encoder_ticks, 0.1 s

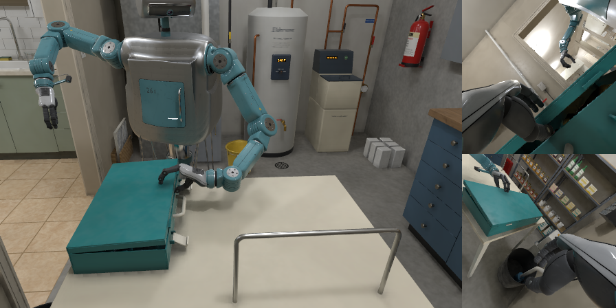R joints 45 109 -57 133 97 -33 -10, 334 -360 1043, 0 1 -100, 82 57 1, 34, tips 15 23 124, 21 71 125, 4 71 126. L joints 11 38 -25 83 141 -56 -109, 425 153 908, 29 -77 -57, -20 54 -82, 39, tips 15 -20 124, 21 -74 125, 4 -74 125. Torso joints 368. Base. Camera 1232 596 1477, -86 -23 -45, -27 96 1
2560,3285,1404,3564,3155,1677,1930,34,15,23,124,21,71,125,4,71,126,2178,2480,1759,2989,3657,1407,802,39,15,-20,124,21,-74,125,4,-74,125,368,0,0,2048

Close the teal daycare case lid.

2560,3286,1403,3564,3156,1677,1930,34,15,23,124,21,71,125,4,71,125,2178,2482,1760,2989,3656,1407,804,36,16,-22,124,21,-73,126,4,-73,126,368,0,0,2048
